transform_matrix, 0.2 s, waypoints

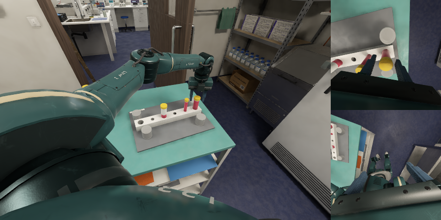R 310 -168 555, 0 0 -100, 0 -100 0, 110. L 621 303 112, 0 0 -100, 60 -80 0, 53. Base. Head 42 43. Camera 91 56 548, 54 49 -68, 67 -74 0
right matrix: 1.000 0.000 -0.002 0.310 0.000 -1.000 0.001 -0.168 -0.002 -0.001 -1.000 0.555; gripper: 0.110
left matrix: 0.798 0.602 0.002 0.621 0.602 -0.798 -0.002 0.303 0.001 0.003 -1.000 0.112; gripper: 0.053
base: 0.000 0.000 0.000
head: 0.734 0.750

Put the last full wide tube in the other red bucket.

right matrix: 1.000 0.000 -0.002 0.310 0.000 -1.000 0.000 -0.168 -0.002 0.000 -1.000 0.555
left matrix: 0.801 0.599 0.003 0.622 0.599 -0.801 -0.002 0.302 0.001 0.003 -1.000 0.120; gripper: 0.023
base: 0.000 0.000 -0.001
head: 0.732 0.750
